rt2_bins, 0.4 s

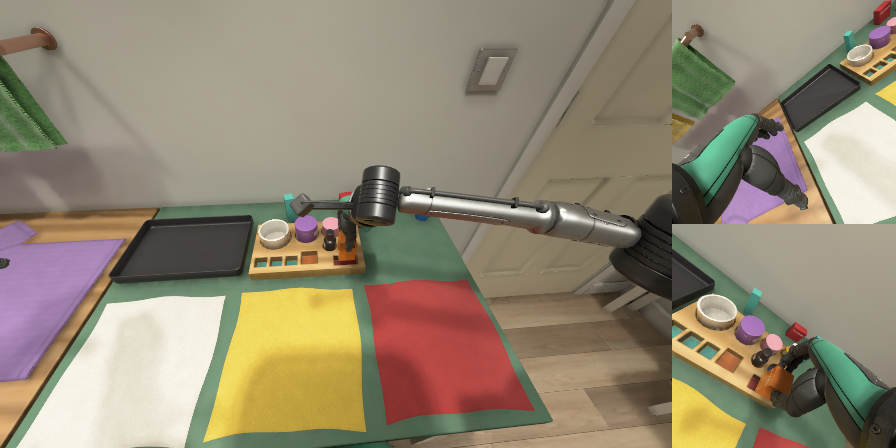R 503 -68 891, 1 2 -100, 100 0 1, 31, tips 15 23 124, 23 69 125, 6 69 125, -10 43 56, -22 42 51. L 330 431 1010, -1 1 -100, -100 0 1, 96, tips 15 12 123, 21 -106 124, 4 -106 125, -13 -107 122, -28 -104 102. Base. Head -5 36. Camera 150 -8 1281, 71 -7 -70, -9 -100 1

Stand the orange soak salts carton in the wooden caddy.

0 138 172 128 127 128 130 213 128 128 128 128 128 128 128 128 128 128 128 128 128 128 128 128 128 128 128 128 128 0 128 128 128 128 128 128 128 128 128 128 128 128 128 128 128 128 128 128 128 128
